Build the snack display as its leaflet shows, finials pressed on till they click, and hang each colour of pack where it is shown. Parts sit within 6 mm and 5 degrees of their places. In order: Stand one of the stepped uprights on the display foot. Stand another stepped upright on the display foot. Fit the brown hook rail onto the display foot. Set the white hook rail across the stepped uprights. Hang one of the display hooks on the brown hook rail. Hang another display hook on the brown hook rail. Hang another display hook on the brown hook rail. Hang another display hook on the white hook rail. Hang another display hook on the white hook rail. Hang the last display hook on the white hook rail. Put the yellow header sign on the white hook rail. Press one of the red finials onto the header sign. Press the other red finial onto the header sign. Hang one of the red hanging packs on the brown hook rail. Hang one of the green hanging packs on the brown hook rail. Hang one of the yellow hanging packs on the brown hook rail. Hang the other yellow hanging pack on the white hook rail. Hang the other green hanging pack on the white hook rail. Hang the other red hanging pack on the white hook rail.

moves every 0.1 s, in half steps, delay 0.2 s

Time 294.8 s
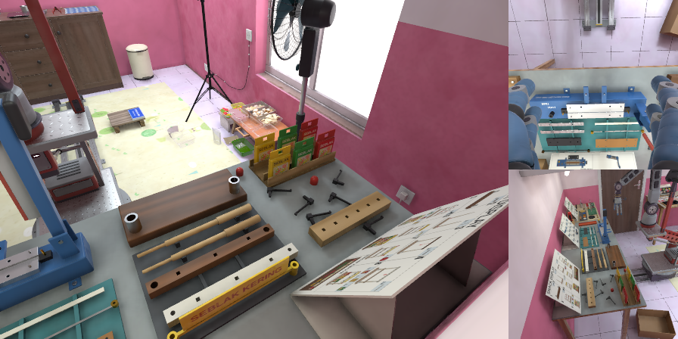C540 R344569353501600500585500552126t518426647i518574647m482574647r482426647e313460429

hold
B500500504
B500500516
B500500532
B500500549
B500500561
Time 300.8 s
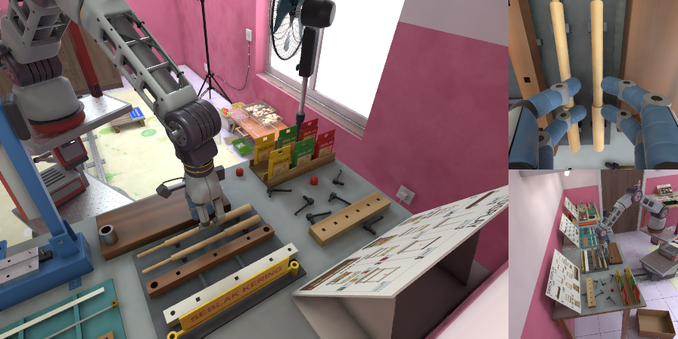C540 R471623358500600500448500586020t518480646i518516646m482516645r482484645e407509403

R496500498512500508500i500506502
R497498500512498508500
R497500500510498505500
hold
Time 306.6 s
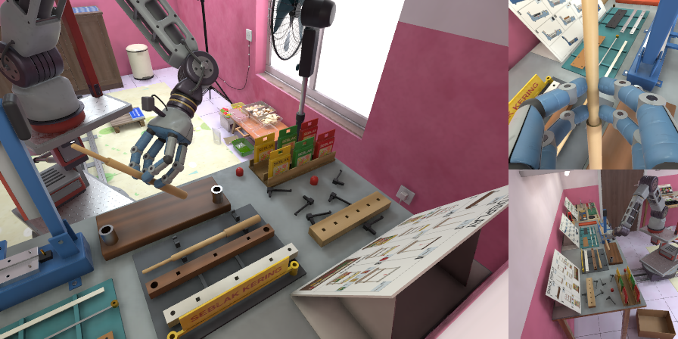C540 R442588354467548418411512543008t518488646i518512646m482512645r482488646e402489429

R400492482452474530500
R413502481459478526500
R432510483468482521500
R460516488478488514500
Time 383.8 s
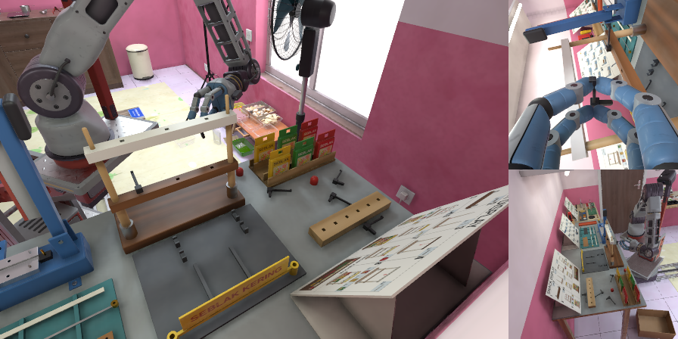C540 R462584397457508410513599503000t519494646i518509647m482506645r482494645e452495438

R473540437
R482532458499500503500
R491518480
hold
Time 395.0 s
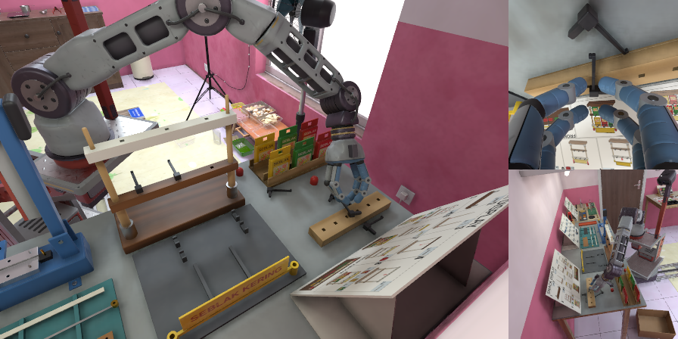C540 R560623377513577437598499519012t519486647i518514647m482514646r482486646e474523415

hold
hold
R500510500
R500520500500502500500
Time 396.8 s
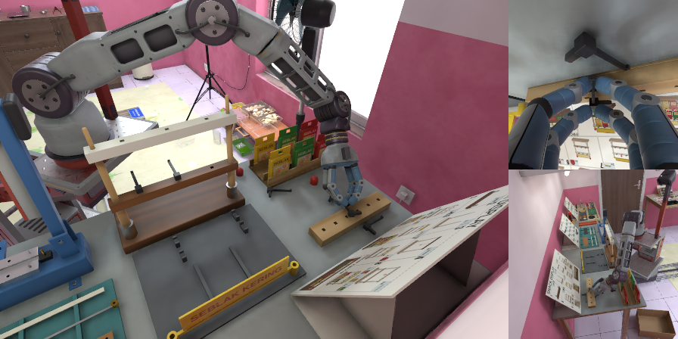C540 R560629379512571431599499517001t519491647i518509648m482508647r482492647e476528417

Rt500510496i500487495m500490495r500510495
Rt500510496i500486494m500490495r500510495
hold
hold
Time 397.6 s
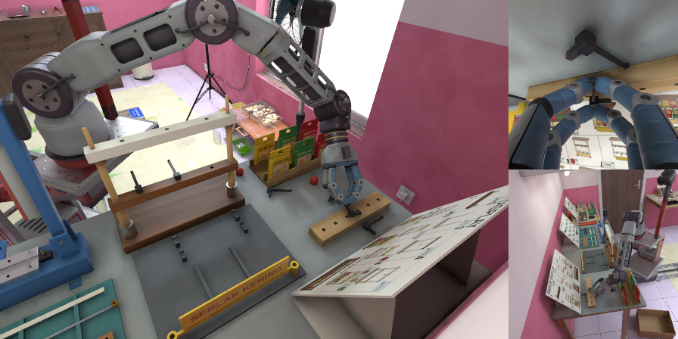C540 R559625379512571431599500517000t519493647i518508647m482506646r482494646e475526417

R448418517493498529500
R427418525489498535500
R410428535489498538500
R396440542490498540500
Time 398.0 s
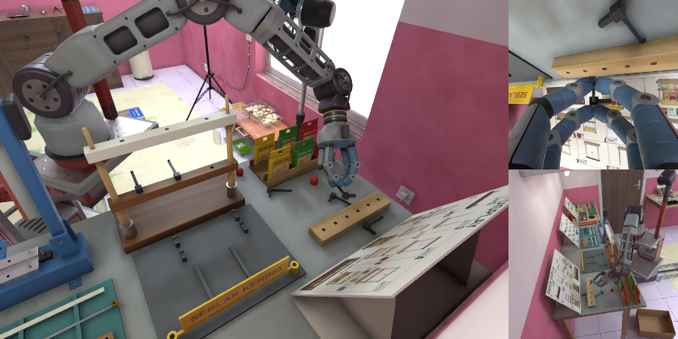C540 R550610382501569428597518518000t519493647i518508647m482506646r482494646e470515420

R385456548490498540500
R380468551488498541500
R376476553489496542500
R374480552487496543500
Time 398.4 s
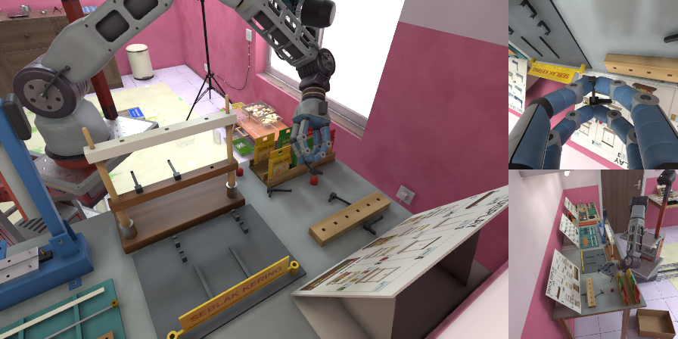C540 R527600391486562423588543519000t519493647i518508647m482506646r482494646e462504426

R371482551488498545500
R373484550486498546500
R372484549488498545500
R373484543487498543500
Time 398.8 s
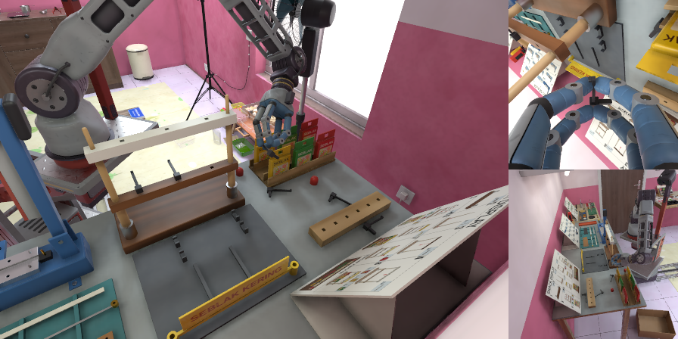C540 R501596401472549418571569517000t519493647i518508647m482506646r482494646e456498434

R384486528486498546500
R401490510485498549500
R428494480485498553500
R452498453485496556500
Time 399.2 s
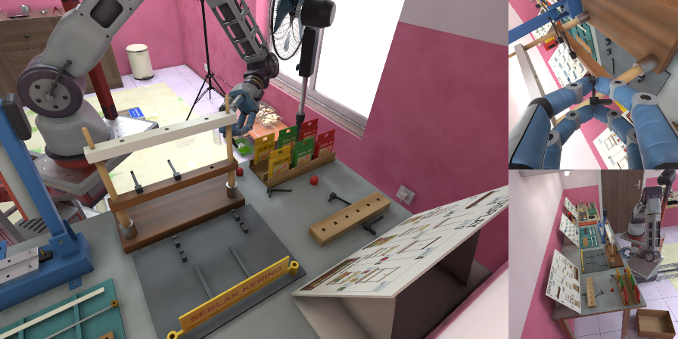C540 R478592407462531413546588511000t519493647i518508647m482506646r482494646e451496441

R478504434485496553500
R491510432486496546500
R500516445489498535500
R501518463493498524500
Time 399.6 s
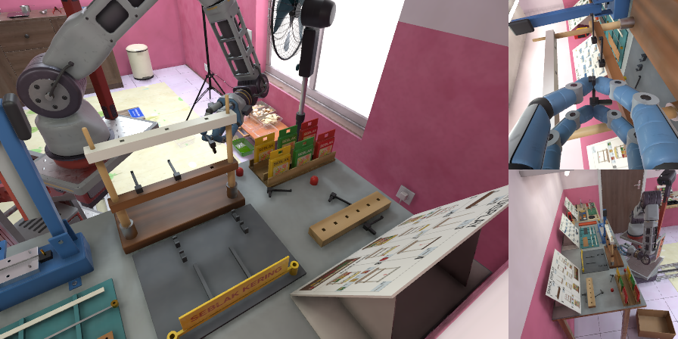C540 R472592396457508410511599503000t519493647i518508647m482506646r482494646e458503439

R499512482
hold
R500500500
hold
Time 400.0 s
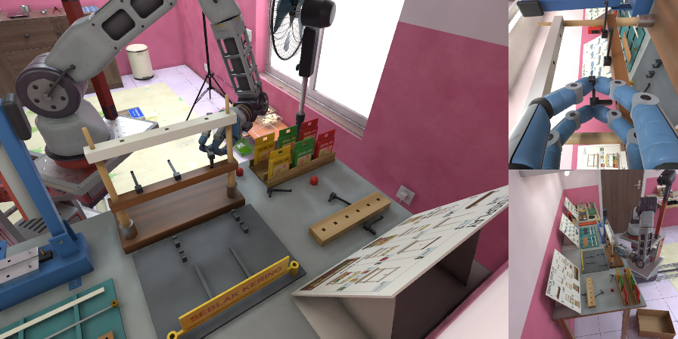C540 R472594391458500409500600500000t519493647i518508647m482506646r482494646e462508437

hold
R500502500
R500506500502502499500
R500510500504502498500
R500510500503502496500
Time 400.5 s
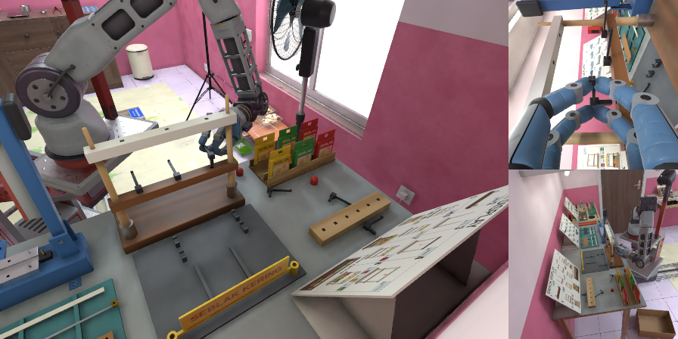C540 R472595391457501410501600500000t519493647i518508647m482506646r482494646e462508437

R500510500
R500508500
hold
R500502500
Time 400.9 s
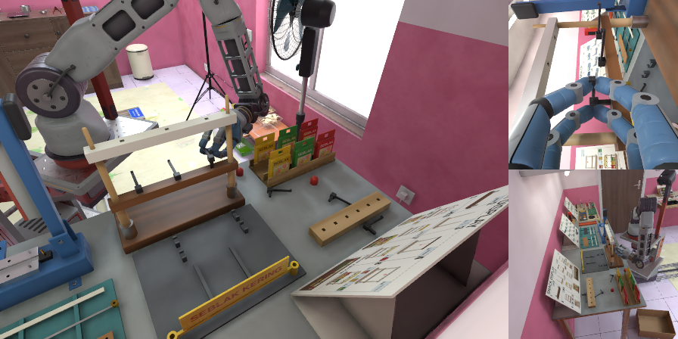C540 R472597391456502410502600501000t519493647i518508647m482506646r482494646e463509437

hold
hold
hold
R500506500504500503500
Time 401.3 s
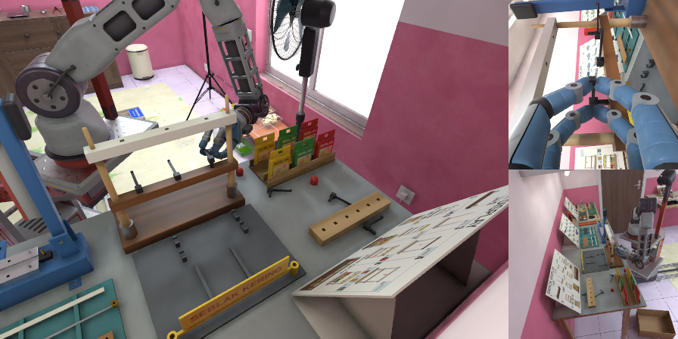C540 R472597391457502410502600501000t519493647i518508647m482506646r482494646e463509437

R501514502506498503500t500506497i500489495m500493497r500507497
R501516502t500502499i500496499m500498499r500502499
R498514501t500499500i500501500m500501500r500499500
R500510500
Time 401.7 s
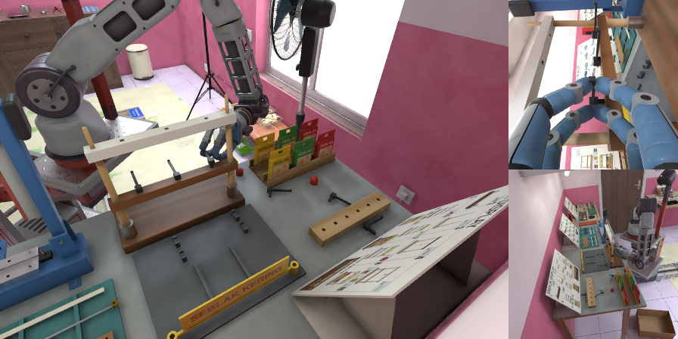C540 R472599391457504410501600504000t519493647i518509647m482506646r482494646e464510437

R500506500i500501500m500501500r500499500
Rt500499500
R500502500t500497500i500503500m500503500r500497500
R501502502t500492499i500506499m500507500r500493500
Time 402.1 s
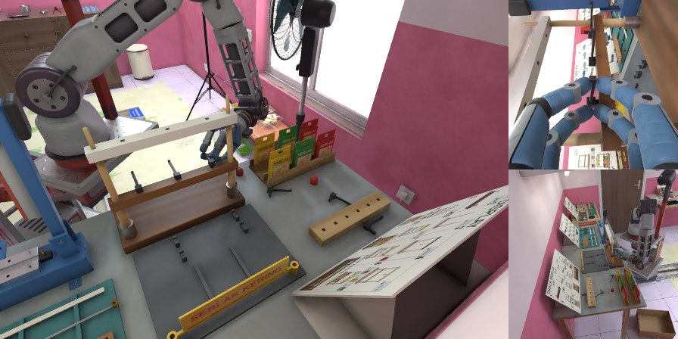C540 R472601391457504410501600504003t519491647i518510648m482508646r482492646e464511437

R502502504i500505499
R509500516501500497500t500497499
R517498527502502495500
R527494533501506486500
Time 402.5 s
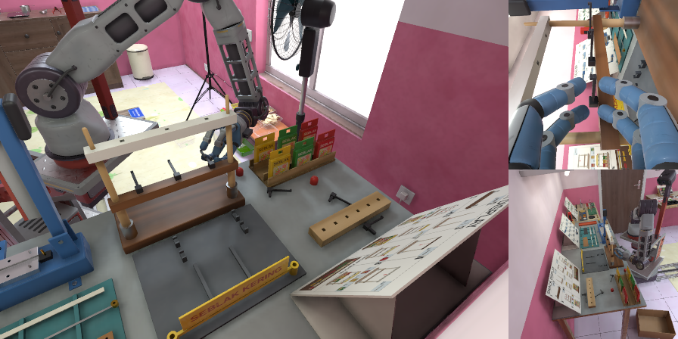C540 R472601392457505410502600504015t519484646i518515647m482514646r482486646e464511438

R532492530503508476500i500499500
R540490524504512461500t500502499i500495498m500496499r500504499
R545490517504518452500t500501501i500499500m500500501r500500501
R549488510505522445500t500502500i500496499m500497500r500502500
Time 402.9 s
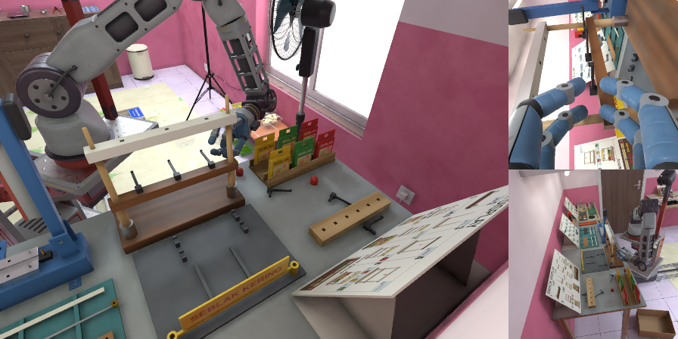C540 R479600398454513412518598506013t519485646i518514647m482514646r482486646e463510439

R549488507504522444500t500500501i500502501m500502501r500499501
R549486507503524442500m500501500r500499500
R551488507504526444500t500499500
R552488504504528444500i500501500
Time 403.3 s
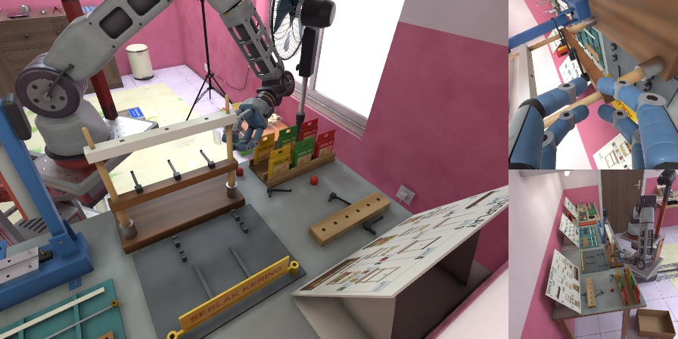C540 R488598400450534421554584502011t519486647i518513647m482514647r482486647e461505434

R553490501503532446500
R553492497501534447500
R552496490502536449500
R551498484501538452500
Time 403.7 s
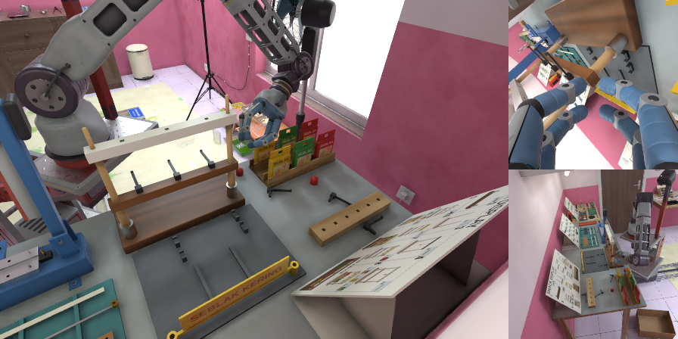C540 R499596401451554432580558488013t519485646i518514647m482514647r482486646e460501429

R550502482500542454500
R545508483499544455500
R541514483500546457500
R538518482499548460500
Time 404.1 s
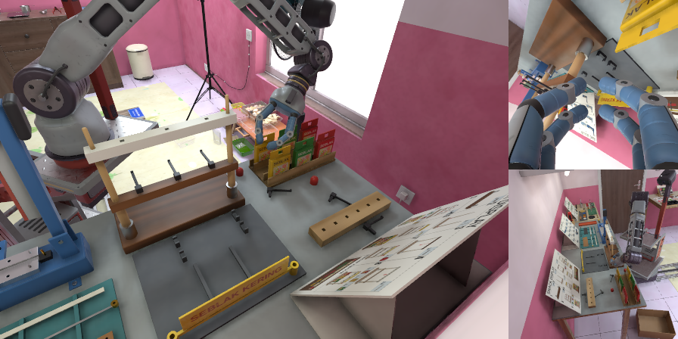C540 R509597398453570446588530463013t519485646i518514647m482514647r482486646e461501422

R536522483498550462500
R534526484499550464500
R536530487499552464500
R541532487498554467500
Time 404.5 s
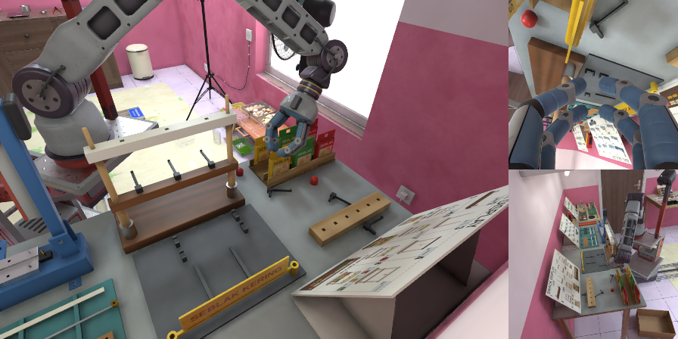C540 R517602396457581461575507434013t519485646i518514647m482514647r482486646e462503416

R546532489499554469500
R549534490499554469500
R553536492500554470500
R557536492500556470500
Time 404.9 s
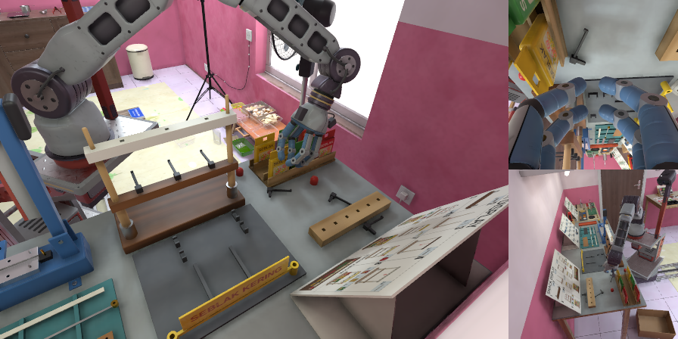C540 R526608394464590475545493411013t519485646i518514647m482514647r482486646e466507410

R558536494501556472500
R558536494502556474500
R559538496503556476500
R558538494505558475500
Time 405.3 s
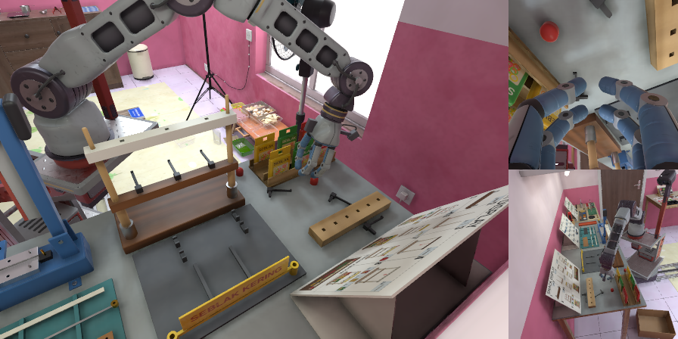C540 R538616393474596487505488401013t519485646i518514647m482514647r482485646e470514406

R556536495506558477500
R555536493505558479500
R554534494506554481500
R545528494505546484500
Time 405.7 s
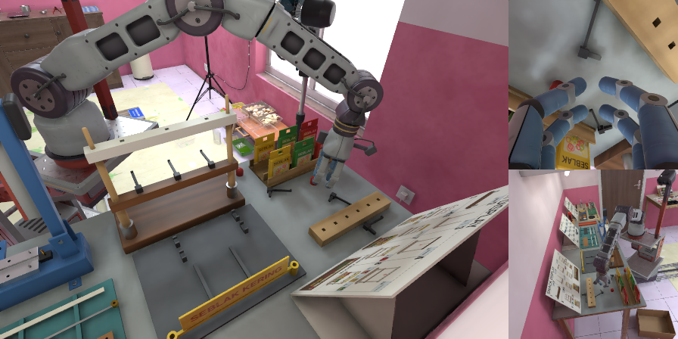C540 R550623392486599499464494407013t519485646i518514647m482514647r482485646e473522401

R535522497505536488500
R521514498503522494500
hold
hold
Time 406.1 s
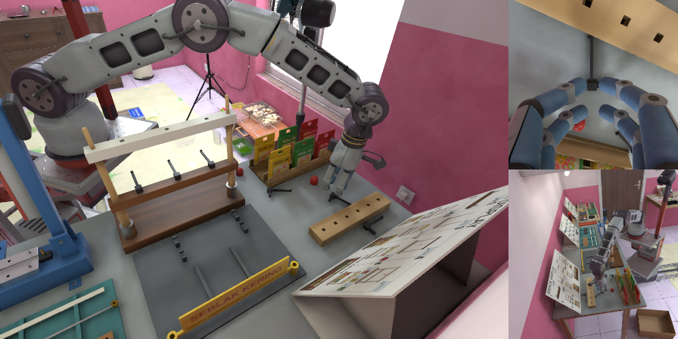C540 R557628391494600504441500419013t519485646i518514647m482514647r482485646e475527399

hold
hold
R500508500
R498518501
R498526501
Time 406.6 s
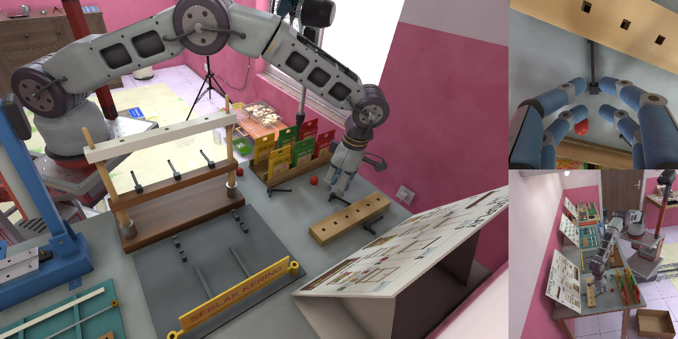C540 R558628391495600505441500420013t519485646i518514647m482514647r482485646e475528399

R497528504
R499528503
R498524501
hold
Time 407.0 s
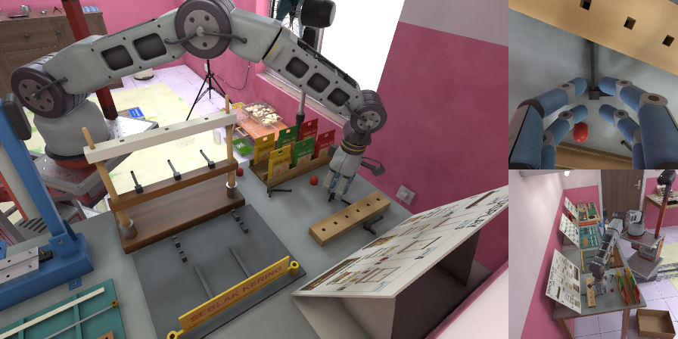C540 R557633391494600505441500420013t519485646i518514647m482514647r482485646e476530399

hold
hold
Rt500503500i500497500m500497500r500503500
Rt500505500i500496500m500495500r500505500
Ri500495500
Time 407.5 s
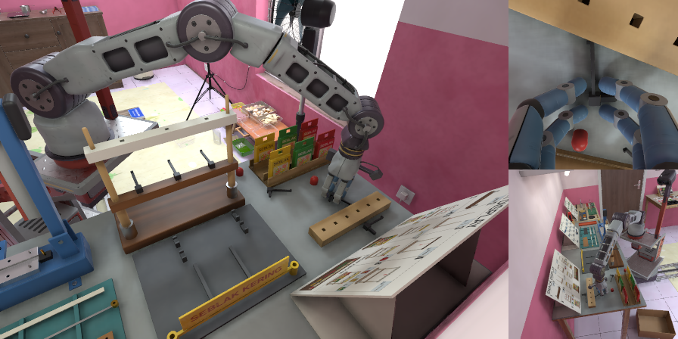C540 R557635391495600504441500419012t519486646i518514646m482514647r482486646e477531399

Rt500505500i500495500m500495500r500505500
Rt500505500i500495500m500495500r500505500
Ri500495500m500495500r500505500
Rt500501499i500498499m500498499r500502499
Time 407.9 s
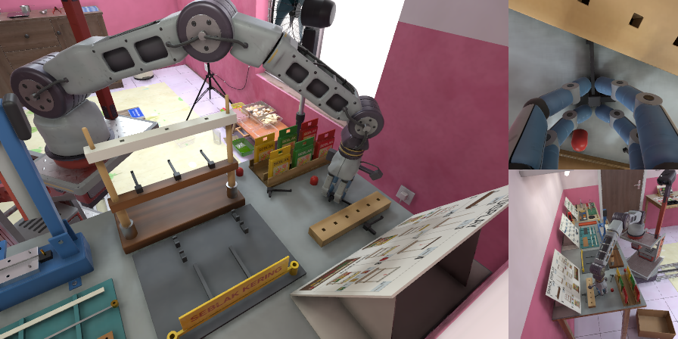C540 R557635391495600504441500419002t519491647i518509647m482508647r482492647e477531399

Rt500504498i500493497m500494497r500506497
Rt500506497i500491496m500493496r500507496
Rm500492496r500508496
Rm500493497r500507497
hold
R500502500
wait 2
R497488499502498499500
R492474498500494500500
R476462493500486500500
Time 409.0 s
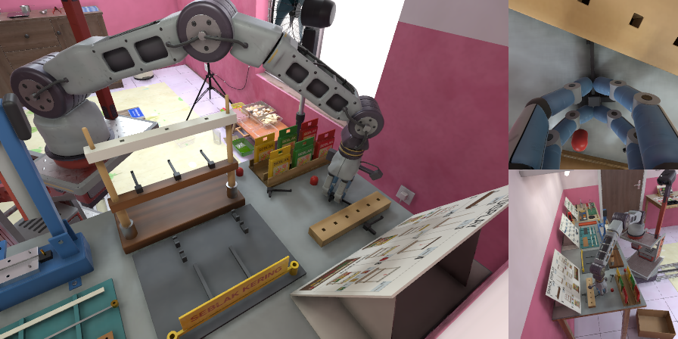C540 R557635391495600504441500419000t519492646i518508646m482506646r482494646e476530399

R456466490500476500500
R427470482501462502500
R406480478499450503500
R389490471499442503500
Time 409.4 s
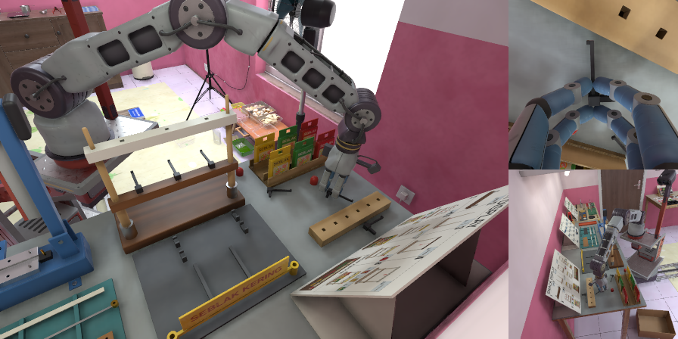C540 R551629390495600504451501413000t519492646i518508646m482506646r482494646e471518398

R384496462499438503500
R387502445500436504500
R393506432498436505500
R403508416497436504500
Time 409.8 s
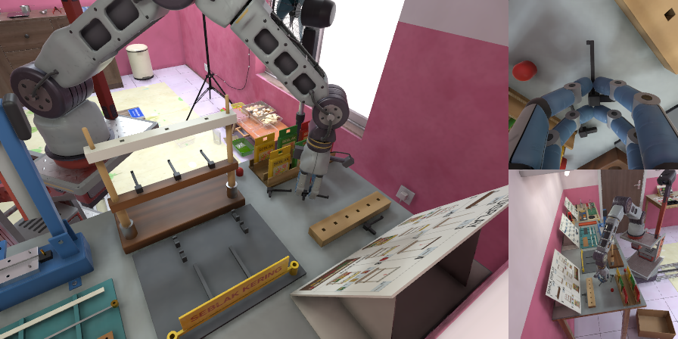C540 R529627383493600501489500401000t519492646i518508646m482506646r482494646e461503395

R414504408499438503500
R428506409500446504500
R444508421499454503500
R463514443499466503500
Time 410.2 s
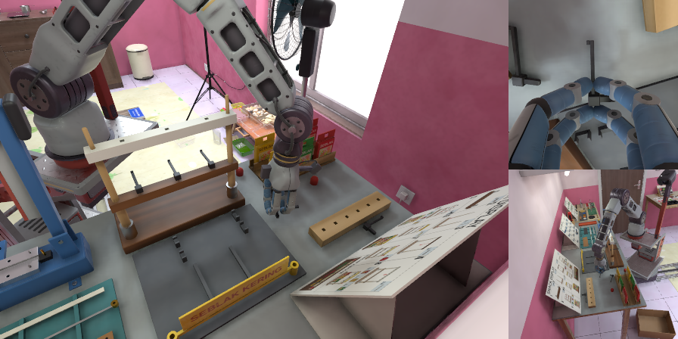C540 R510628366492600496532499405000t519492646i518508646m482506646r482494646e453496386

R476518463498478501500
R489524483
R494522494
R500514500
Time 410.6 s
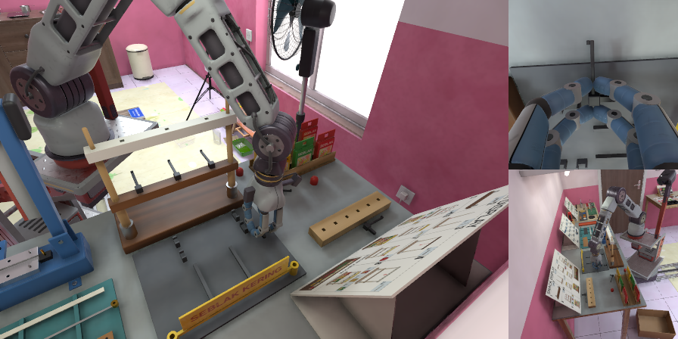C540 R503631355492599493552499414000t519492646i518508646m482506646r482494646e452497382

R501506502500500500500
hold
hold
R500500500t500504498i500494497m500494498r500505498
Rt500501499i500498499m500498499r500502499
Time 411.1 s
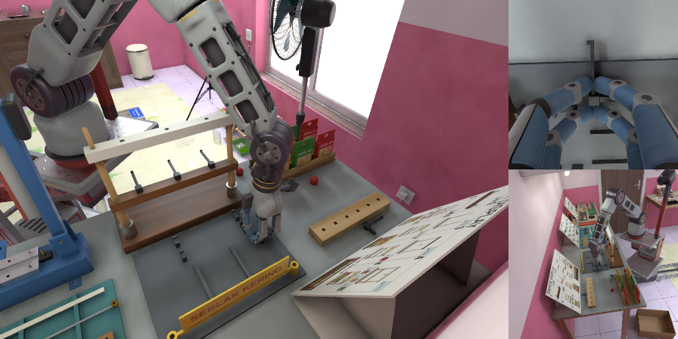C540 R502634355491599493552499415000t519492646i518508646m482506646r482494646e453498381

R500498500t500499500i500501500m500500499r500499500
Rm500501500
R500496500t500499500i500501500r500499500
R500496500t500499500i500501500m500501500r500499500
R503490501497500504500t500497500i500503500m500503500r500497500
